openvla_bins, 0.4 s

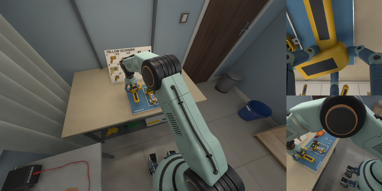R -91 -56 810, 4 56 83, -92 -30 25, 57, tips 0 -39 145, 29 17 146, -32 19 146. Base. Camera 1512, 0 -58 -81

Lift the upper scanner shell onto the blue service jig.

122 149 155 127 129 127 76 128 128 128 128 128 128 128 128 128 128 128 128
